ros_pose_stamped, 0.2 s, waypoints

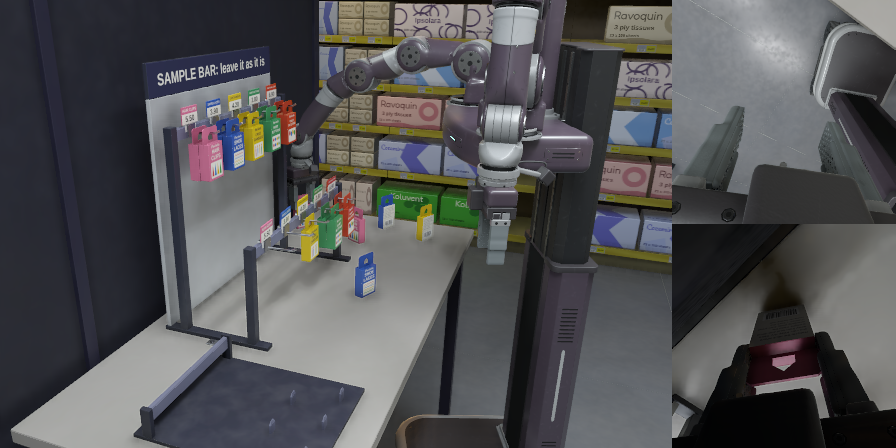R 523 -402 879, -1 -1 -100, -78 -63 1, 52. L 136 419 1070, 0 0 -100, 0 -100 0, 66. Base. Camera 403 1412 1480, 1 -94 -35, -100 -1 1
right_pose: {position: {x: 0.5233, y: -0.4022, z: 0.8788}, orientation: {x: 0.903, y: -0.430, z: -0.002, w: 0.004}}
right_gripper: {position: 0.0519}
left_pose: {position: {x: 0.1358, y: 0.4188, z: 1.0697}, orientation: {x: 1.000, y: 0.000, z: -0.002, w: 0.001}}
left_gripper: {position: 0.0658}
base: {forward: 0.0000, left: 0.0000, turn_left: 0.000}

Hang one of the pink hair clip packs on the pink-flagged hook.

right_pose: {position: {x: 0.5182, y: -0.3973, z: 0.8988}, orientation: {x: 0.905, y: -0.426, z: 0.002, w: 0.001}}
right_gripper: {position: 0.0497}
left_pose: {position: {x: 0.1358, y: 0.4189, z: 1.0698}, orientation: {x: 1.000, y: 0.000, z: -0.003, w: 0.000}}
base: {forward: 0.0007, left: -0.0003, turn_left: 0.000}
